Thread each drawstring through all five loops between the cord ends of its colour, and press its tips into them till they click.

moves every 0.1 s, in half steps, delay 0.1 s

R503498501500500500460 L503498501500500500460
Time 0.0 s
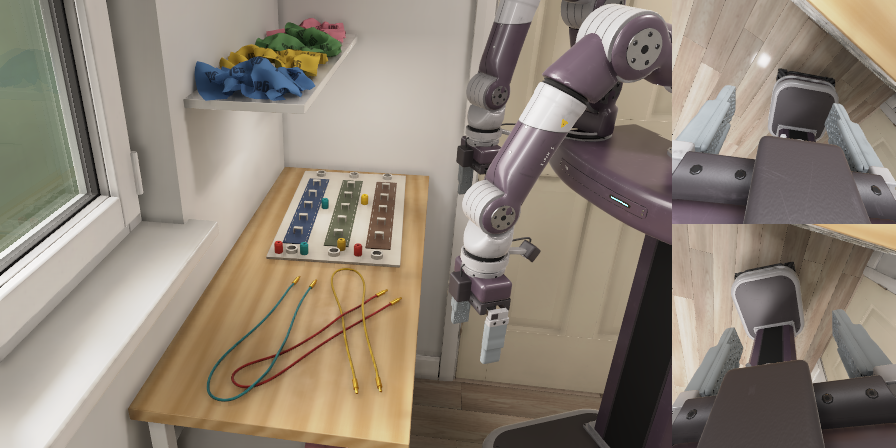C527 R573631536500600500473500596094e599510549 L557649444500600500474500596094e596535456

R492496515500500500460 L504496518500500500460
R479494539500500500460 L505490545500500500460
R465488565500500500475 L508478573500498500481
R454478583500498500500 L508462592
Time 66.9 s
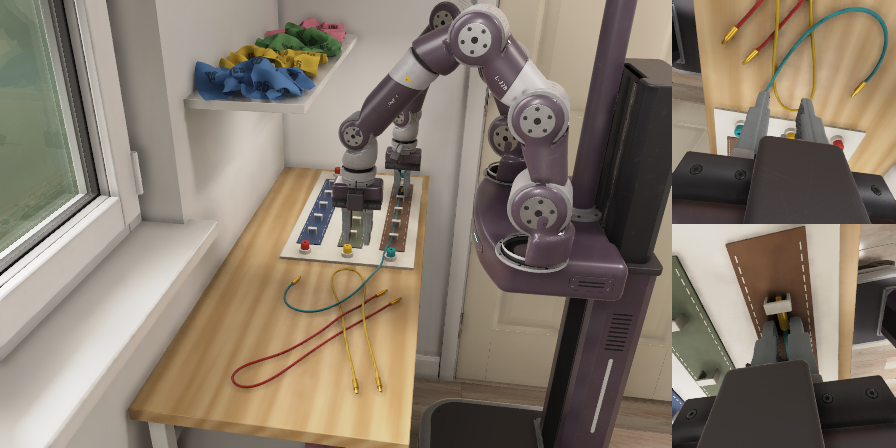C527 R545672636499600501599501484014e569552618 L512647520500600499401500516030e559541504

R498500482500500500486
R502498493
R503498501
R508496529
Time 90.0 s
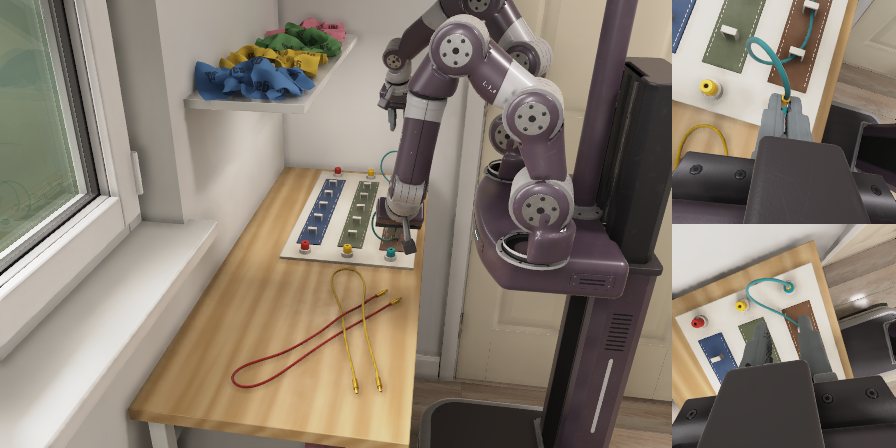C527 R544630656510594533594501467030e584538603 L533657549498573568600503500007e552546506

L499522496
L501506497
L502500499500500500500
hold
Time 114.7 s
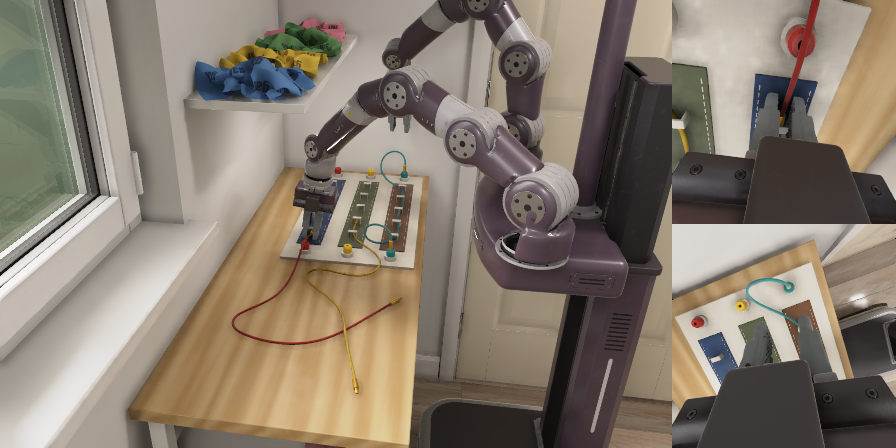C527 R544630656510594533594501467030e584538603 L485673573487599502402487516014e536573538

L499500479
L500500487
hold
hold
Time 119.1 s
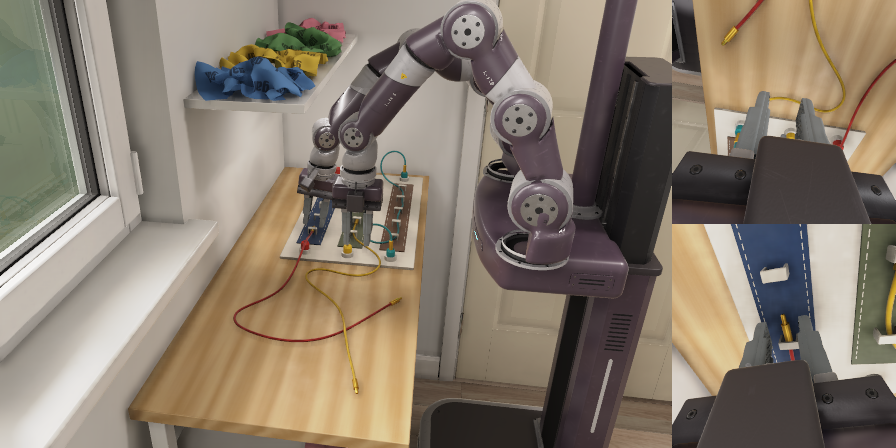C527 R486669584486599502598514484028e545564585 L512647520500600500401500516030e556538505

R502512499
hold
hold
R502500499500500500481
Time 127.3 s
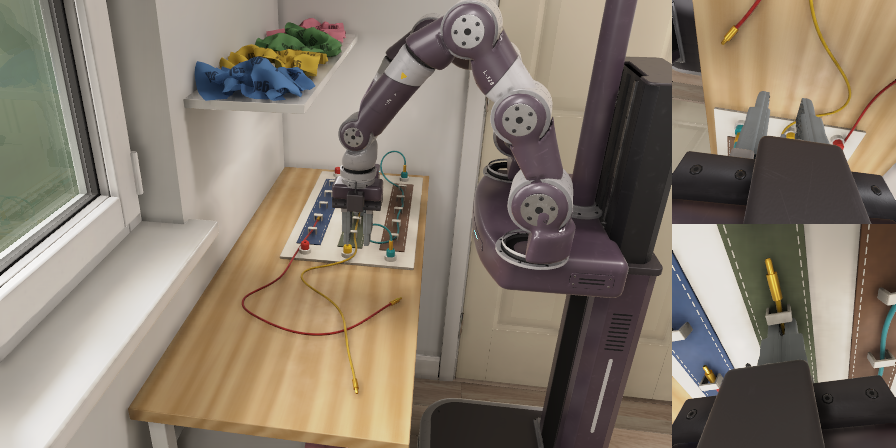C527 R515672607500600500599500485009e554558598 L512647520500600500401500516030e556538505

hold
hold
hold
hold
R506498530
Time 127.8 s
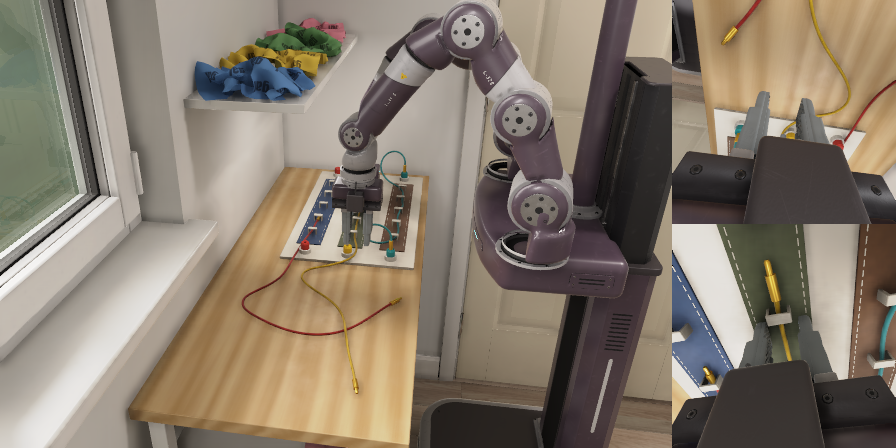C527 R515672607500600500599500484030e554558598 L512647520500600500401500516030e556538505

R508498556499502503500
R508498550
R506498530500500500495
R504500511
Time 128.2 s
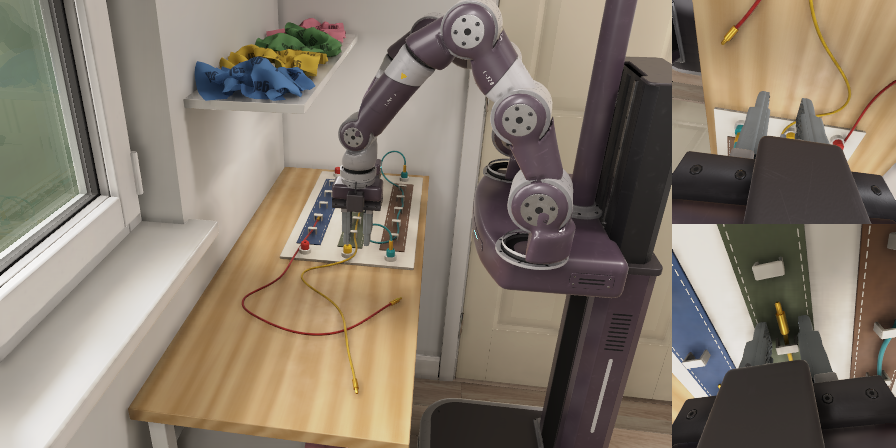C527 R516672616499600499599501483030e555558603 L512647520500600500401500516030e556538505

hold
hold
hold
hold
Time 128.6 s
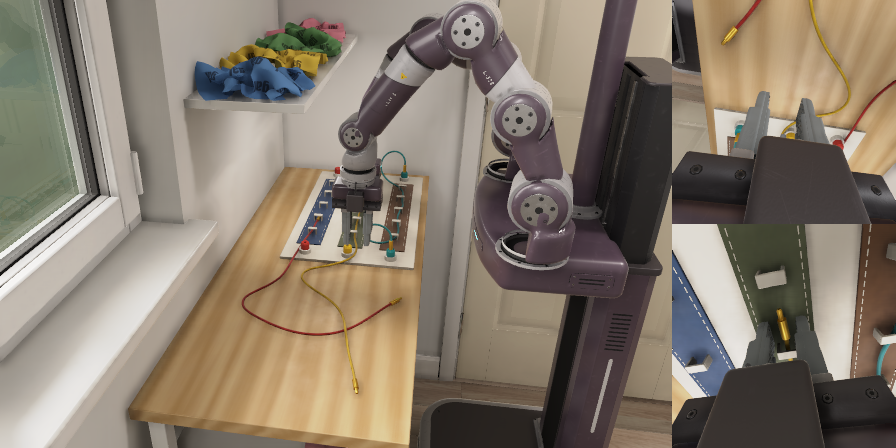C527 R516672617500600499599500484025e555558604 L512647520500600500401500516030e556538505

R502498499501500502475
hold
hold
hold
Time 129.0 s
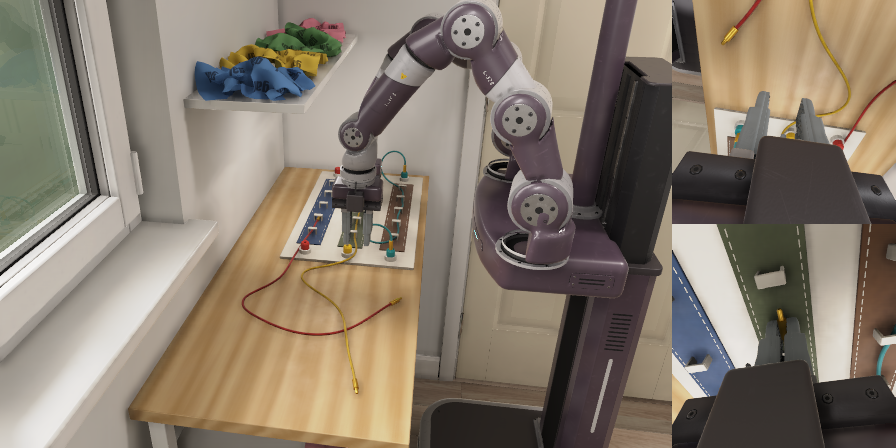C527 R516672617499600500599501484008e555558604 L512647520500600500401500516030e556538505

R503496516
R508496544
R510498549
R508500529
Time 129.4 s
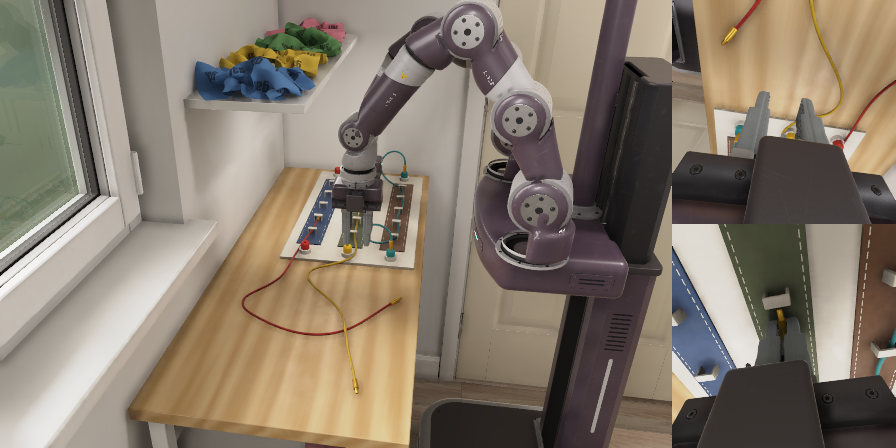C527 R517672623499600499599501484008e556558607 L512647520500600500401500516030e556538505

R503498509502500499510
R502498499502500499506
R497500480
R493500454
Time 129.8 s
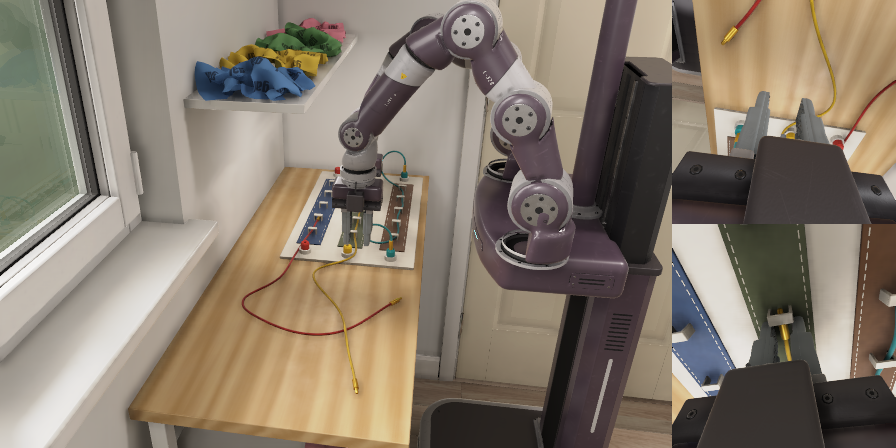C527 R518672625499600500599501484018e556559609 L512647520500600500401500516030e556538505

R493498449
R498498469
R501498489498500501486
hold
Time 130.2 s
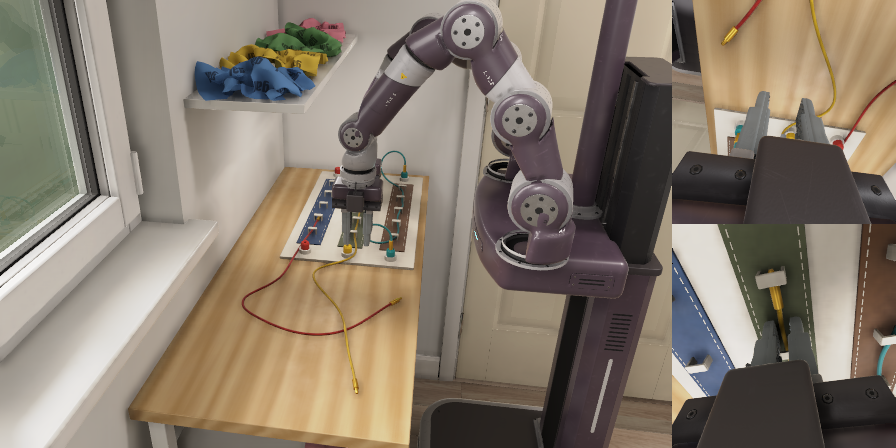C527 R516672617499600500599501484004e555558604 L512647520500600500401500516030e556538505

R503496516
R509496545
R511498551
R508498529
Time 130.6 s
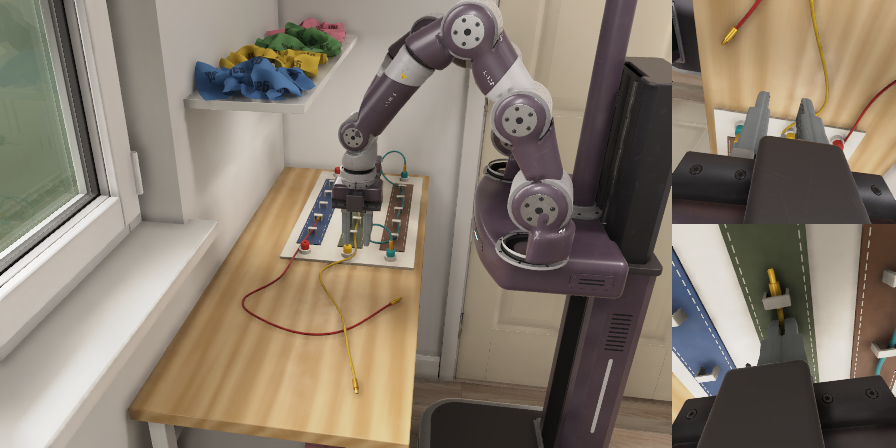C527 R517672623499600499599501484004e556558607 L512647520500600500401500516030e556538505

R503498509502500499526
hold
hold
hold
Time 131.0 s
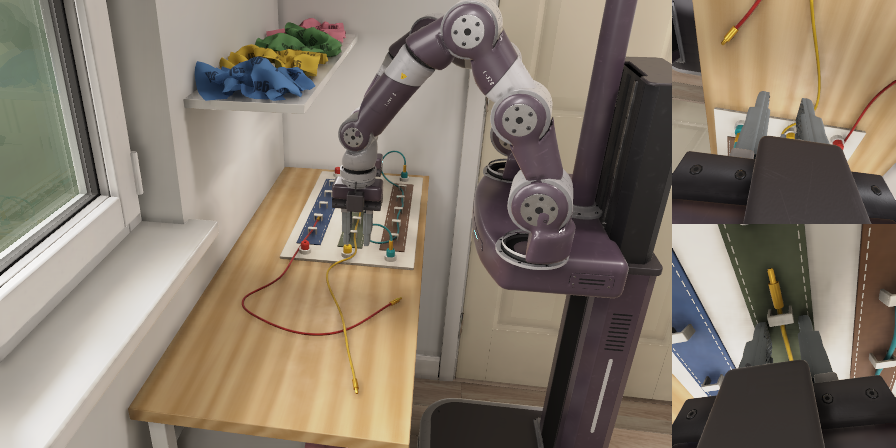C527 R518672626499600500599501484030e556559609 L512647520500600500401500516030e556538505

hold
hold
R507498527
R512498553
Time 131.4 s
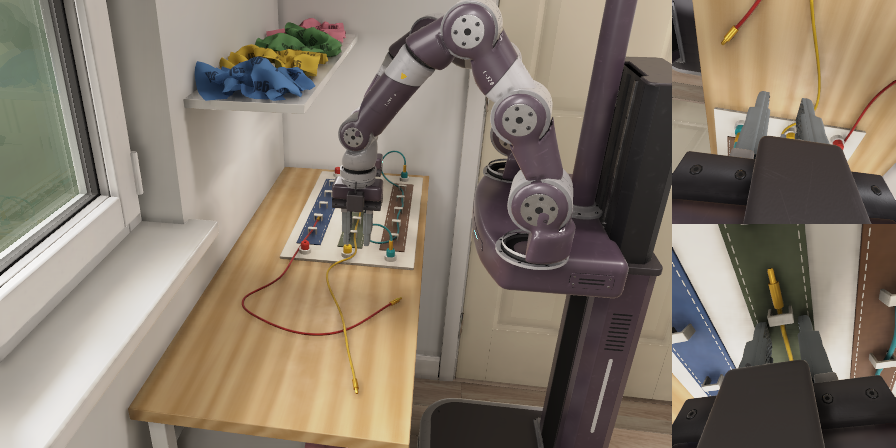C527 R518672626499600500599501484030e556559609 L512647520500600500401500516030e556538505

R510498549
R508500529500500500495
R504500511
hold
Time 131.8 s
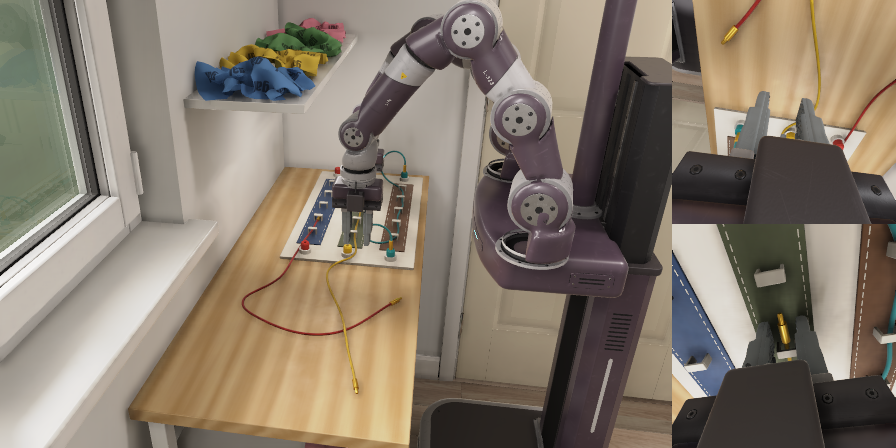C527 R519672636499600499599501484025e557560614 L512647520500600500401500516030e556538505

hold
hold
hold
R502498499500500500475
hold
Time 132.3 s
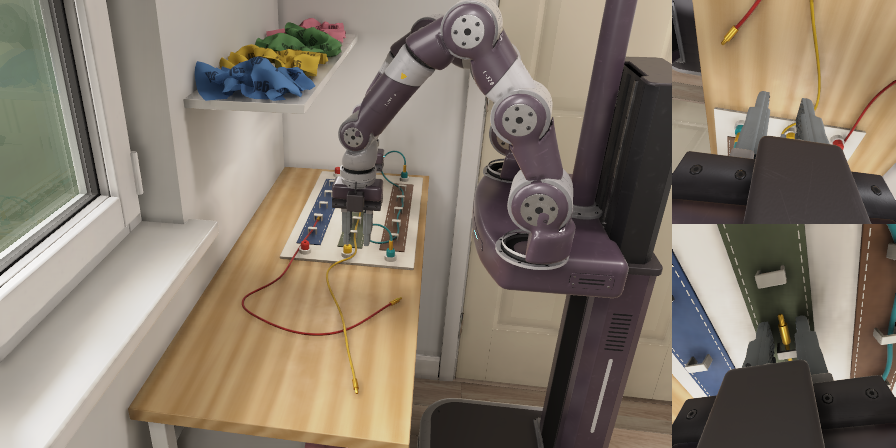C527 R519672636499600500599501484025e557560615 L512647520500600500401500516030e556538505

hold
hold
R505498515
R508496544
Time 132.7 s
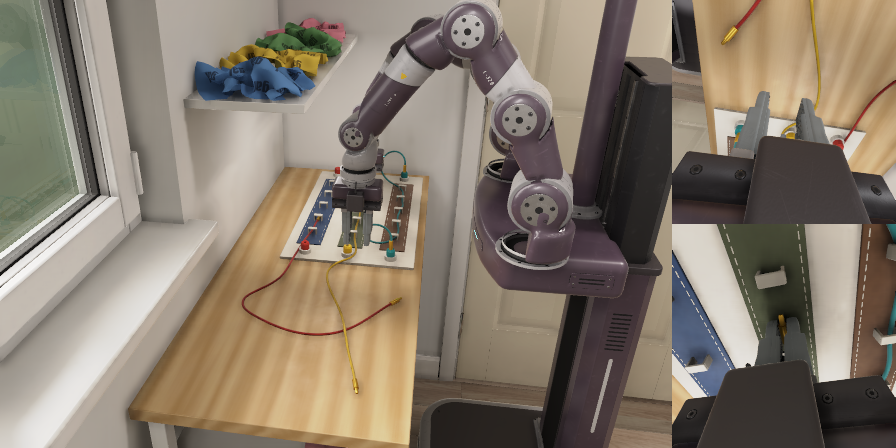C527 R519672636499600500599501484008e557560615 L512647520500600500401500516030e556538505

R510496549
R508498529
R503498508502500499510
R501498497502500499506
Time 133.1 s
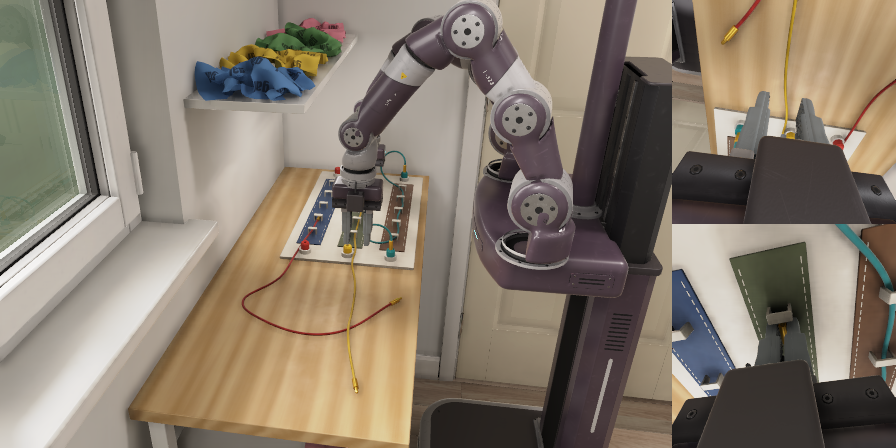C527 R521672644499600499599501484008e558562619 L512647520500600500401500516030e556538505

hold
hold
R499500484
R493500454
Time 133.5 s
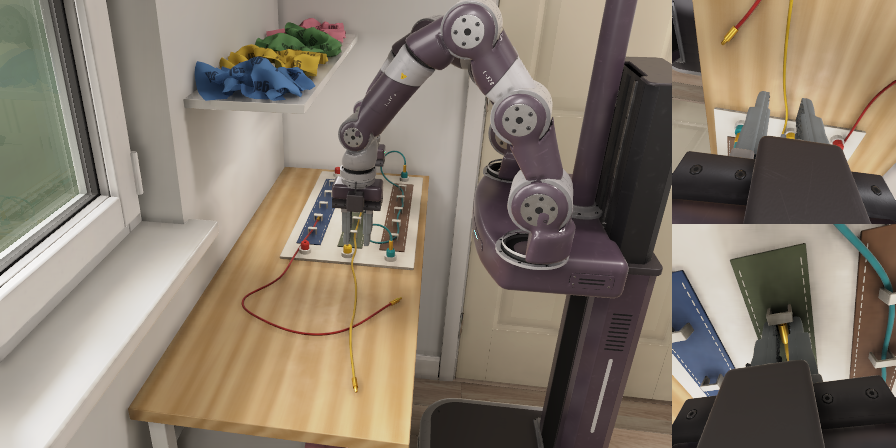C527 R521672644500600500599500484014e558562619 L512647520500600500401500516030e556538505

R493498449
R496498470
R500498487500500500486
hold
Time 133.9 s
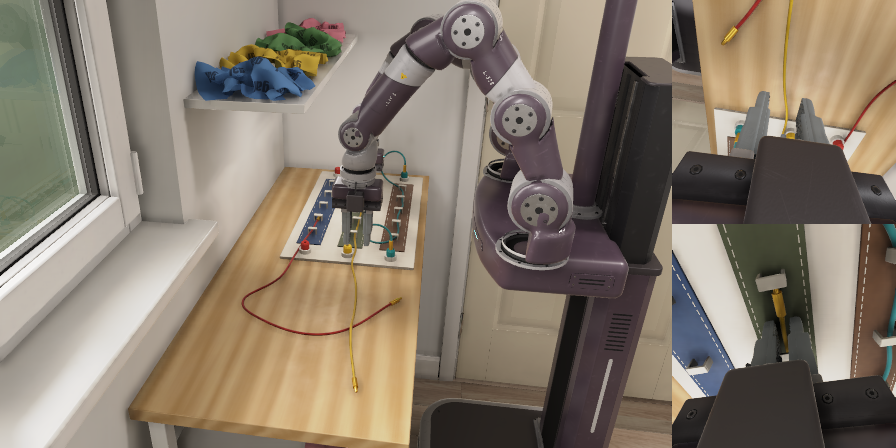C527 R519672636500600500599500484014e557560615 L512647520500600500401500516030e556538505

R503496516
R509496545
R510498549
R507498527
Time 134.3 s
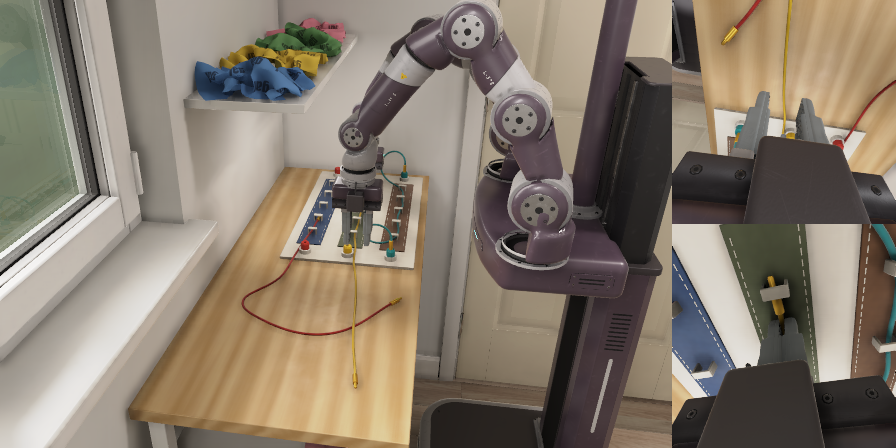C527 R520672640500600500599500484004e558561617 L512647520500600500401500516030e556538505

R503498508501500502510
hold
hold
hold
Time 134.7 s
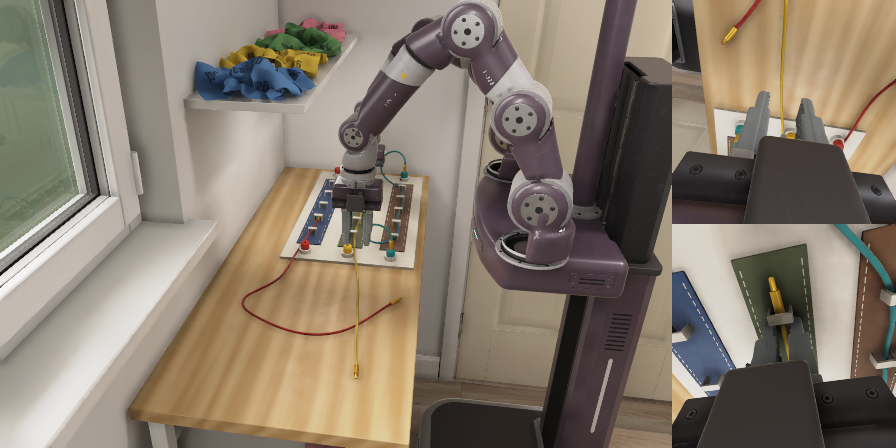C527 R521672644499600500599501484014e558562619 L512647520500600500401500516030e556538505

R499498484
R495498453
R493498449
R496498470
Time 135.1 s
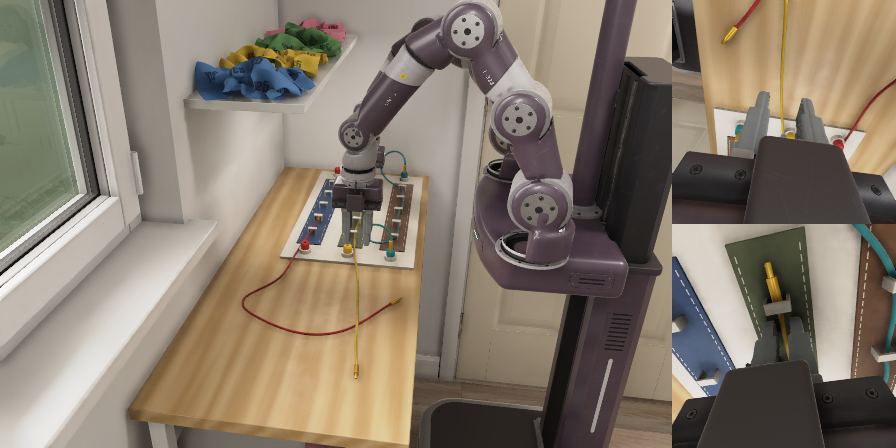C527 R520672639499600500599501484014e558561616 L512647520500600500401500516030e556538505

R501498489500500500486
R501498497
R505498515
R508496544
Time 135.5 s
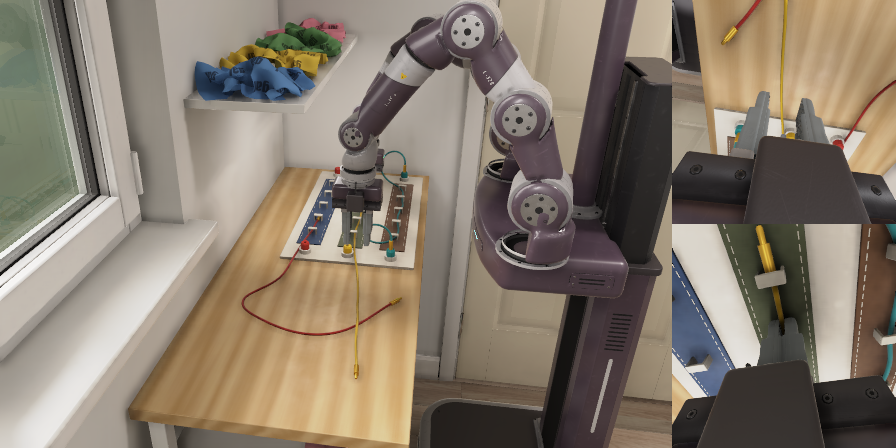C527 R519672636499600500599501484004e557560614 L512647520500600500401500516030e556538505

R510496547
R507500527
R503498508500500500526
hold
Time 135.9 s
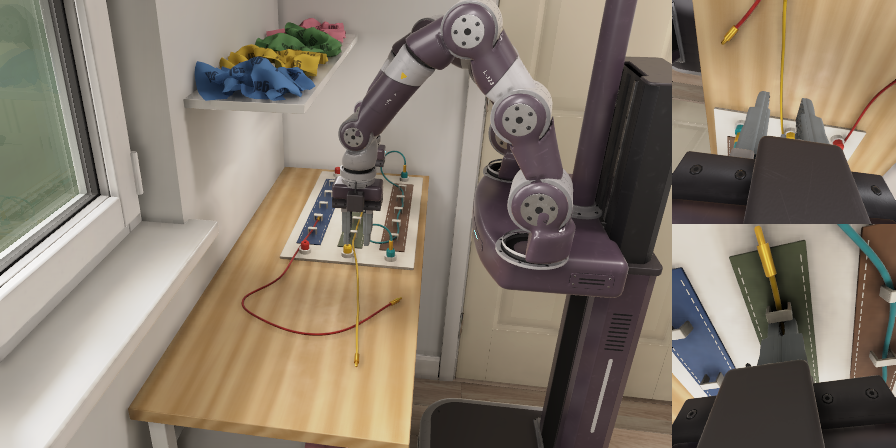C527 R521672644499600500599501484004e558561619 L512647520500600500401500516030e556538505

hold
R502498499
R503496509
R507492527
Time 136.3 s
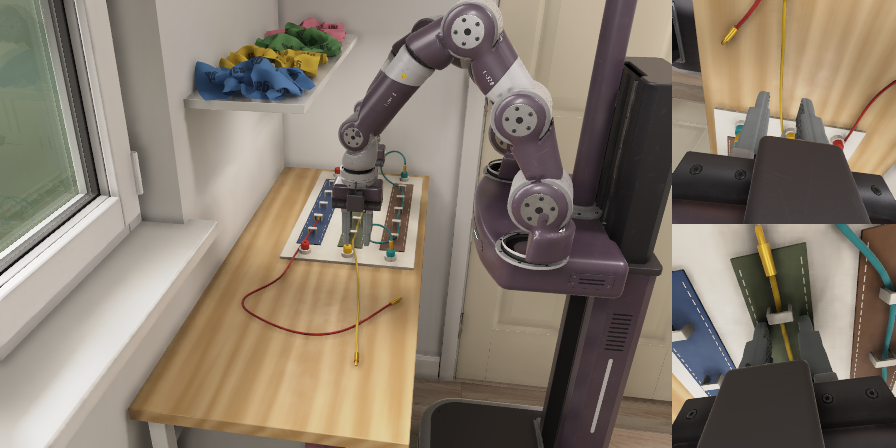C527 R521672644499600500599501484030e558561619 L512647520500600500401500516030e556538505

R506492530
R505496515
hold
hold
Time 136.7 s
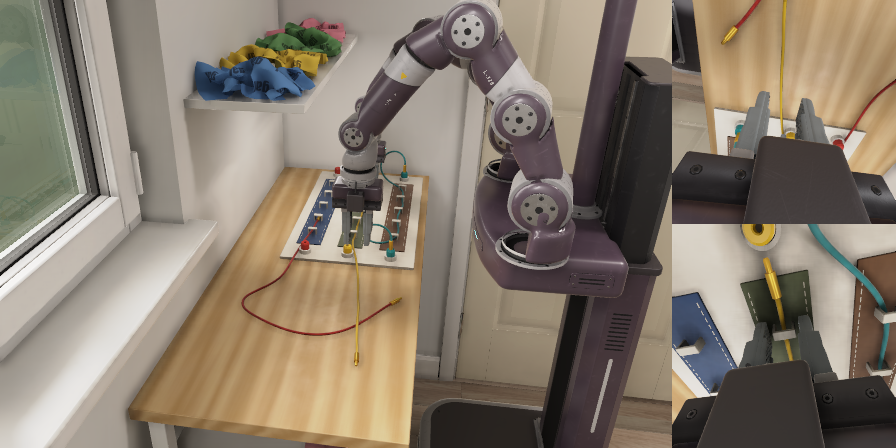C527 R521671649499600500599501484030e559562622 L512647520500600500401500516030e556538505

hold
hold
R500478500502494499500
R501460502504482499497
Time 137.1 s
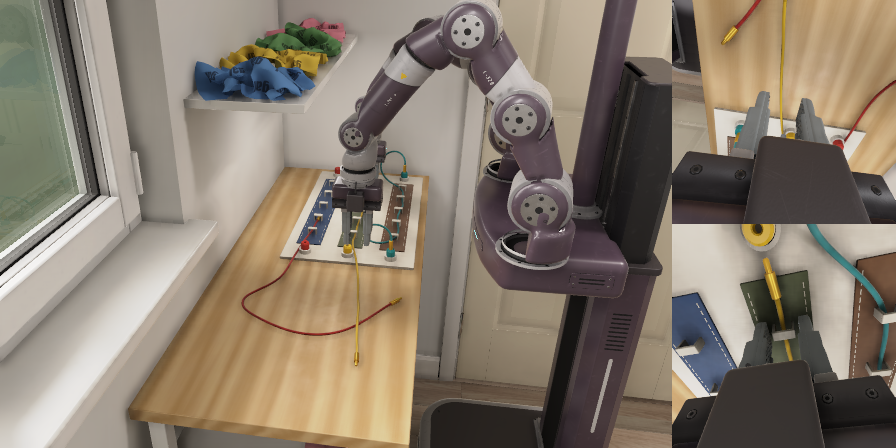C527 R521671649499600500599501484030e559562622 L512647520500600500401500516030e556538505

R503466501509458497500
R503482503517434494500
R502490506518424492500
R502494506518422490500
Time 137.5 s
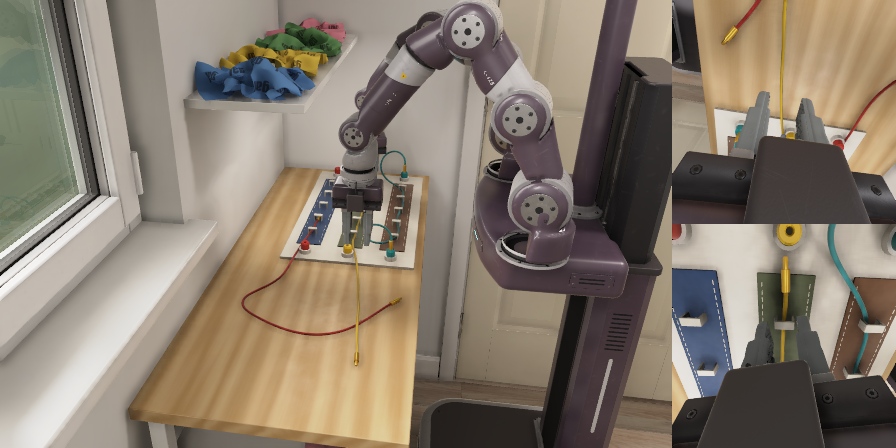C527 R522665650500600508599499515027e561558618 L512647520500600500401500516030e556538505

R502496506518422485500
R502496506518424483500
R502496506516424480500
R502496506518424477500
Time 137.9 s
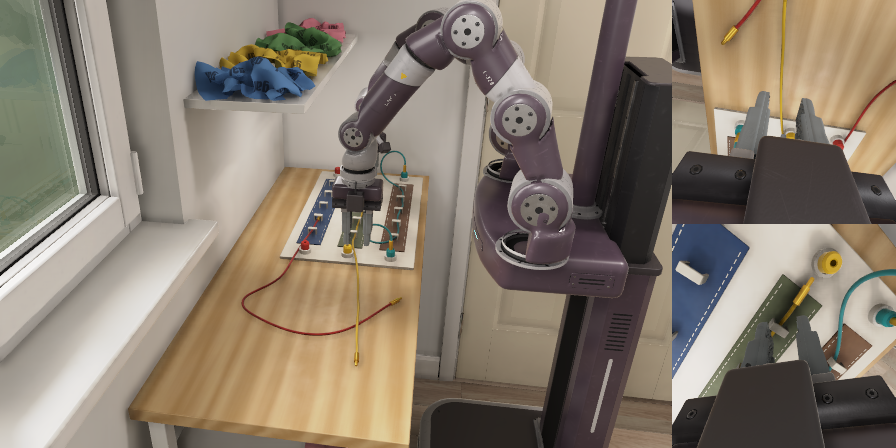C527 R522664651502598522573484567027e561557614 L512647520500600500401500516030e556538505

R502498506517426475500
R502498506516428473500
R504498507517430469500
R504498507516430467500
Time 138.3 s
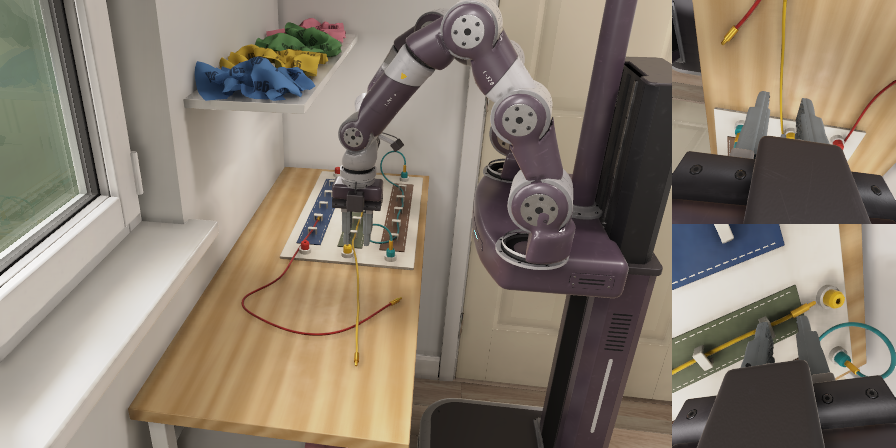C527 R522664653503593536520464591027e559557611 L512647520500600500401500516030e556538505

R503500509516430465500
R503500509514432461500
R503500509516434459500
R503500509515434457500
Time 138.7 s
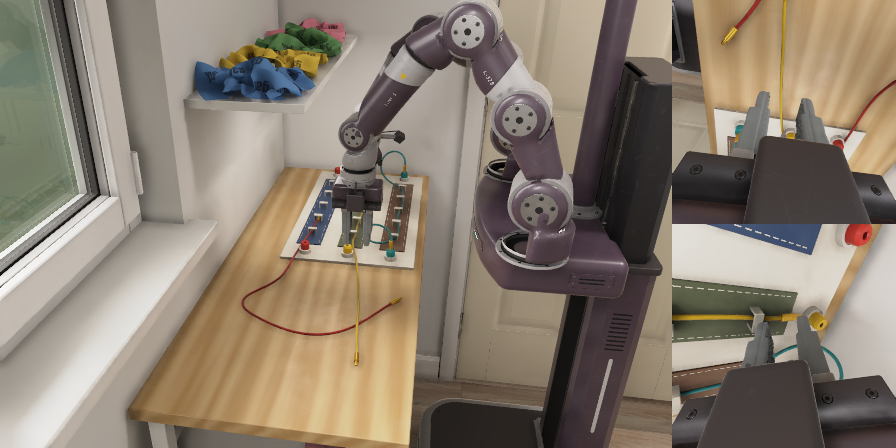C527 R522664655505587549461456581027e557559609 L512647520500600500401500516030e556538505

R503500509514436455500
R502500512514438453500
R504500513513440451500
R504498513513444451500
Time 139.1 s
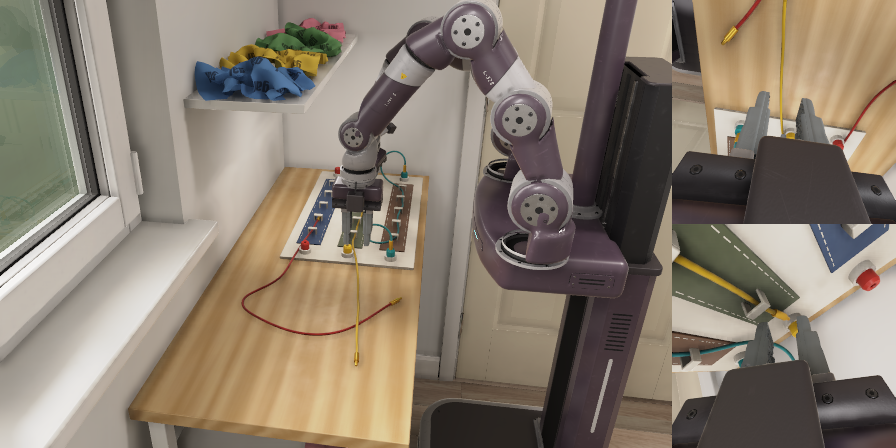C527 R522665658506578562415471544027e554561608 L512647520500600500401500516030e556538505

R504498511512456460500
R501498510507472472500
R502498506504486486500
hold
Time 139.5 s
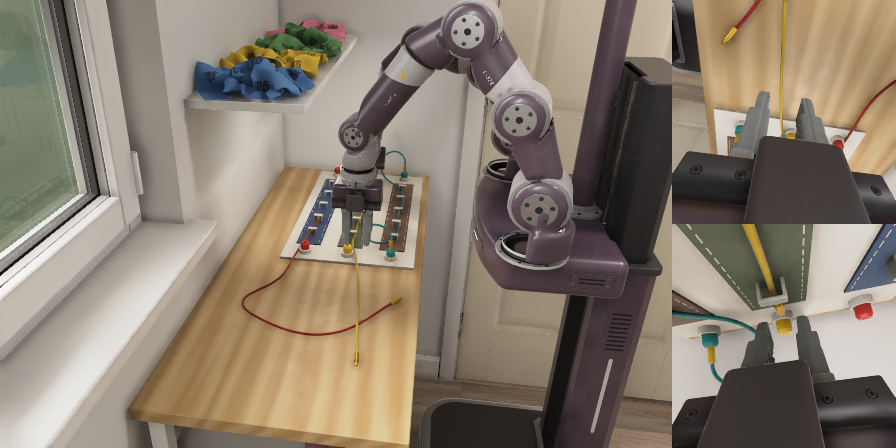C527 R523665661507571570401498511027e551564608 L512647520500600500401500516030e556538505

hold
hold
R503508501501502502495
R504518501
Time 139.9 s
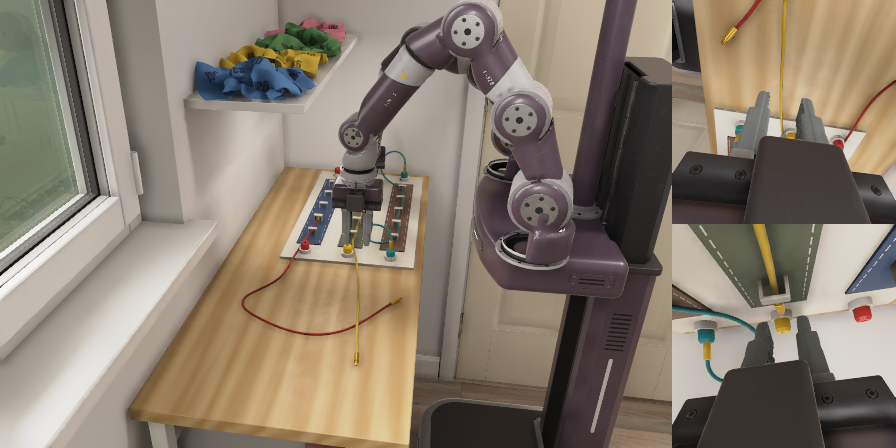C527 R523665661506570571400500509027e551564608 L512647520500600500401500516030e556538505

R504520501501502502500
R504516499501502502497
R502508499
R502502499500500500481
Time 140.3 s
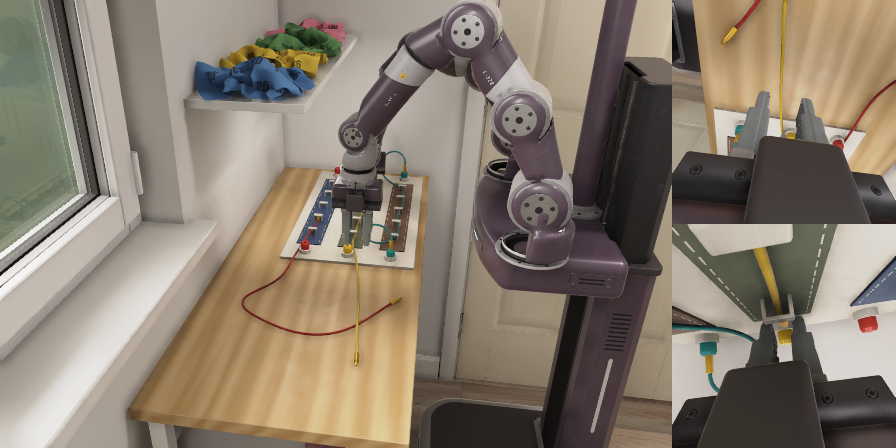C527 R523669662507570571401498511019e549567609 L512647520500600500401500516030e556538505

hold
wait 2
R502496499
R506476500
R511448501501502502500
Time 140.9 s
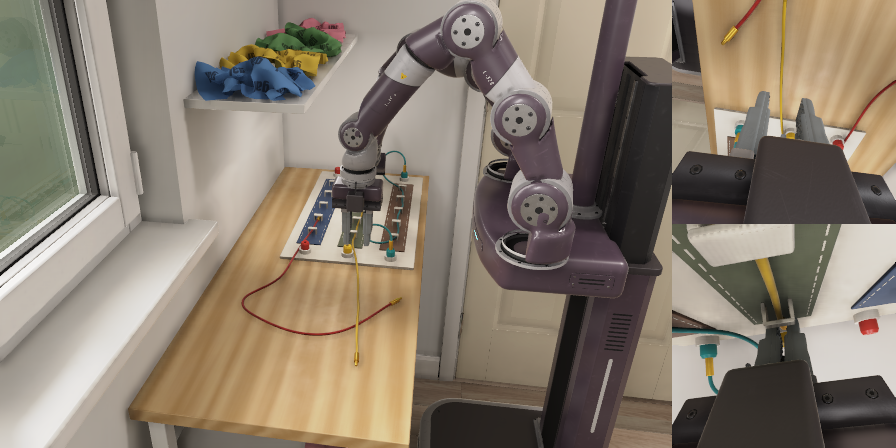C527 R523669662507570571401499511008e549568609 L512647520500600500401500516030e556538505

R522418503501508510500
R532398508503518520500
R539390510503534535500
R542394511505548547500
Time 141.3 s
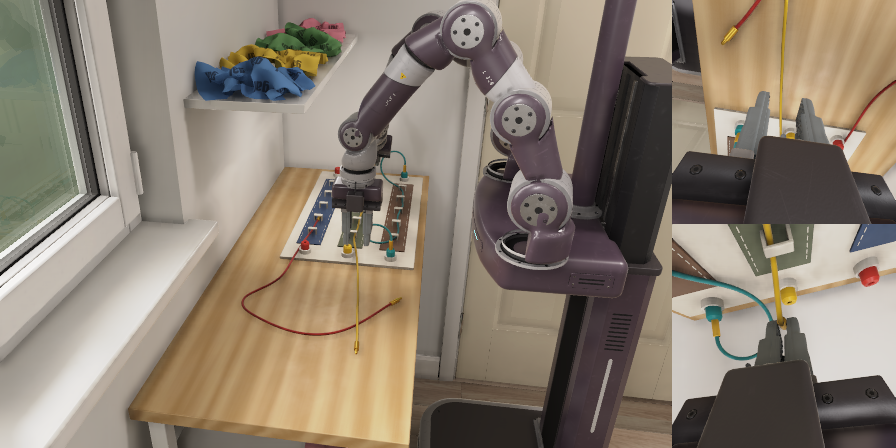C527 R528653663505570571402490517008e559555607 L512647520501600500401501516030e556538505

R540404512507558557500
R536414513507562563500
R530428513505562566500
R523442511505564564500
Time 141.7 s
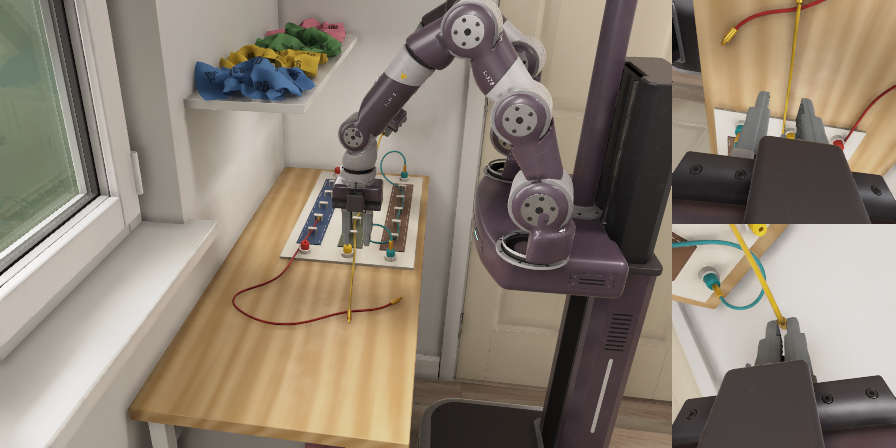C527 R536632665504570571429452551008e576542602 L512647520501600500401501516030e556538505

R514458510505564564500
R510474509505562564500
R505488509505560566500
R498498507503562566500e499498504 Le502500499
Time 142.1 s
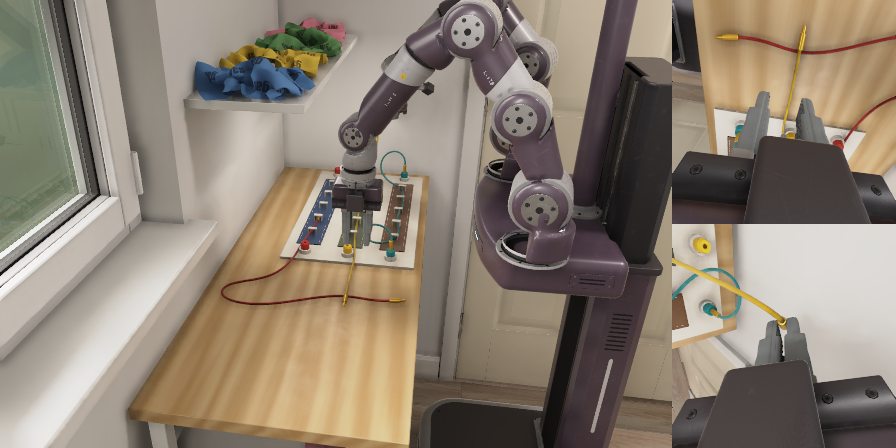C527 R539623668503570571490429570008e584540599 L512647520500600500401501516030e556538505

R491510505503562564500
R486526503503560564500
R480540503503560566500
R475552502502562567500
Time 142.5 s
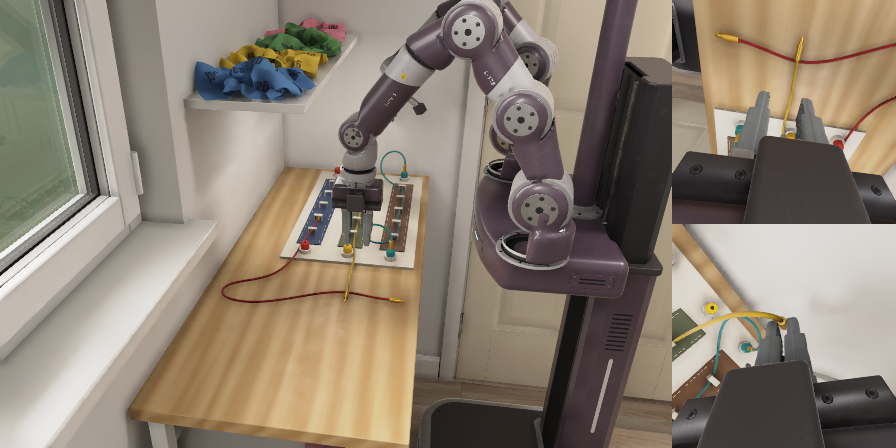C527 R538626669502570571555440558008e582542600 L512647520500600500401500516030e556538505

R470570500501560565500
R465584497501558565500
R463596496501552559500
R466600494500542549500
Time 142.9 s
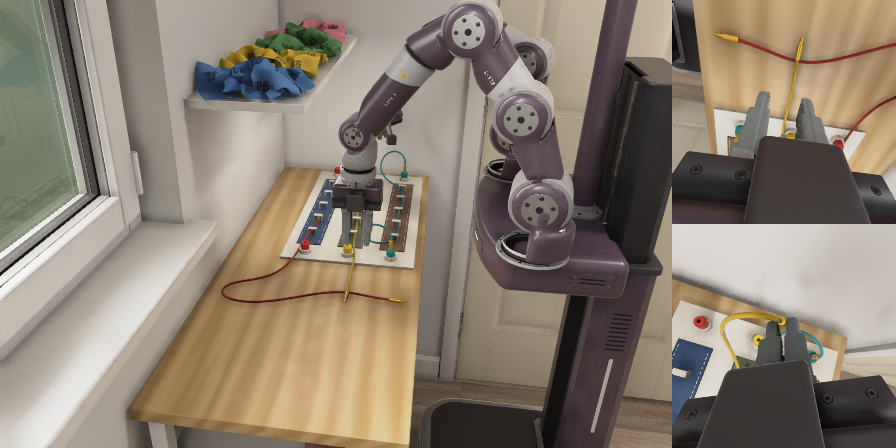C527 R531641670500570571596479520008e574553604 L512647520500600500401500516030e556538505

R479580494501524527500
R492552494
R499524496499500503500
R501506497
